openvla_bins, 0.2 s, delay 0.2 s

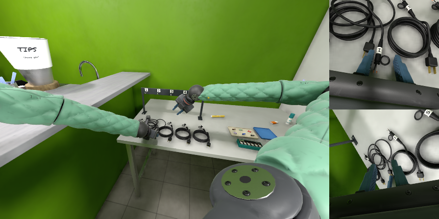R 81 10 799, -45 49 75, 64 76 -11, 33. L -73 169 808, 29 30 91, 89 27 -37, 43. Camera 542, 0 -89 -45

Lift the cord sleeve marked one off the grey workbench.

128 128 128 128 128 128 76 128 128 128 128 128 128 100
